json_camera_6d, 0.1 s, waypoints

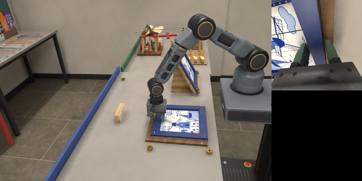R 115 143 1225, 11 86 49, -97 -1 23, 44. Base. Camera 775, -9 -86 -50
{"arm": {"position": [0.115, 0.143, 1.225], "rotation": [-0.202, 0.505, -0.839, -0.974, -0.010, 0.228], "gripper": 0.044}, "base": [0.000, 0.000, 0.000]}

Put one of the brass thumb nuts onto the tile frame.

{"arm": {"position": [0.112, 0.122, 1.201], "rotation": [-0.110, 0.507, -0.855, -0.990, 0.017, 0.138], "gripper": 0.044}, "base": [0.000, 0.000, 0.000]}
